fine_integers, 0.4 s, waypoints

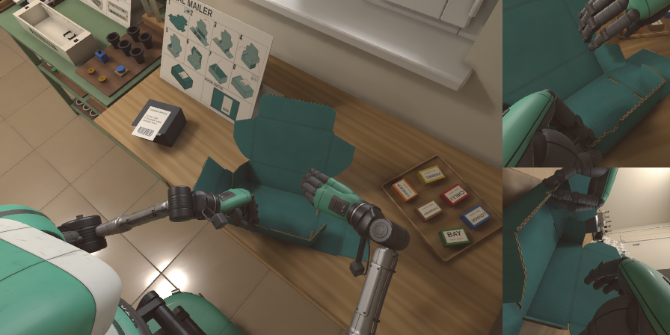R 610 -98 102, 56 40 -73, -37 90 21, 86, tips 15 -4 125, 21 96 125, 4 98 125, -13 99 122, -28 100 105. L 451 4 56, 2 -44 -90, -100 -3 -1, 0, tips 16 -33 124, 21 -47 125, 5 -43 122, -12 -44 120, -28 -49 109. Base. Camera 257 -258 870, 33 39 -86, 66 -75 -9
61032,-9812,10177,-3747,24052,4326,8602,1504,-378,12456,2119,9642,12532,411,9805,12510,-1262,9938,12188,-2830,9990,10476,45063,355,5562,20001,-19444,4696,0,1637,-3325,12402,2072,-4708,12457,453,-4334,12227,-1219,-4401,12007,-2786,-4890,10920,0,0,0

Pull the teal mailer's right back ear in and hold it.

61188,-9750,7242,-3736,24049,4313,8097,1518,-807,12381,2115,8679,12530,416,8845,12508,-1257,9172,12184,-2770,9233,10821,45052,329,5308,19952,-19476,4652,0,1131,-6018,11290,1832,-2637,11360,472,-4126,12118,-1176,-4312,11956,-2777,-4885,10919,-1,12,-1
